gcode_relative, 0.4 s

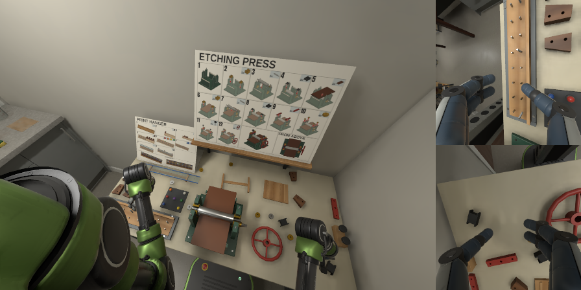R 284 -337 970, -10 -10 -99, 2 99 -10, 51, tips 0 -35 145, 12 34 146, -12 34 146. L 278 449 1017, -46 28 -84, 85 -12 -51, 43, tips 0 31 145, 12 -30 146, -12 -30 146. Base. Camera 106 21 1776, 62 17 -77, 26 -97 0

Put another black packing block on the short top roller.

T1 G91 G1 X-7.7 Y-80.2 Z-34.6 A-1.6 B-3.9 C-17.1 S51.6
T2 G91 G1 X0.4 Y0.2 Z-0.2 A0.0 B0.0 C0.0 S43.5
